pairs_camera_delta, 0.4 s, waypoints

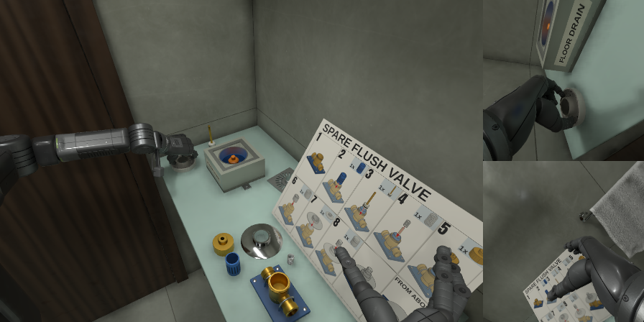R 188 120 359, 15 -61 78, 97 -5 -23, 96, tips 15 -12 123, 21 106 124, 4 106 125, -13 107 122, -28 104 102. L -203 -4 1004, -13 38 92, -93 27 -25, 33, tips 15 -14 124, 15 -80 125, 7 -44 75, -10 -40 66, -21 -39 59. Base. Camera 636, -7 -78 -62

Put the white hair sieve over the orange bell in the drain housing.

L: position x=+0 y=+0 z=+0 grip=-8 thumb thumb_x=+0 thumb_y=-5 thumb_z=+0 index index_x=+0 index_y=+5 index_z=+0 middle middle_x=+0 middle_y=+0 middle_z=+0 ring ring_x=+0 ring_y=+0 ring_z=+0 little little_x=+0 little_y=+0 little_z=+0 | base forward=+0 left=+0 turn_left=+0.0
